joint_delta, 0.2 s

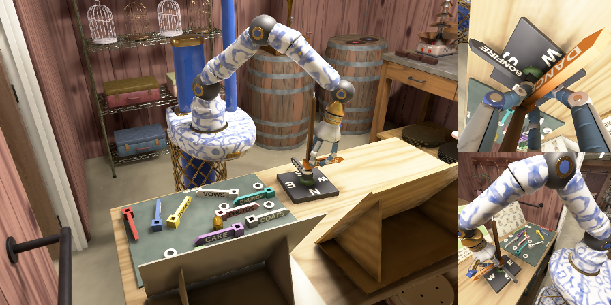R joints -34 42 4 88 -14 63 46, 465 253 107, -5 -25 -97, 100 -2 -5, 25, tips 0 -13 148, 14 12 147, -26 15 147. Torso joints 588. Base. Camera 1335 -412 731, -82 32 -48, 38 92 -4

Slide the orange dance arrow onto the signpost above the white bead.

R500509499505499483503485t500514493i496491497m505492497 B500500500
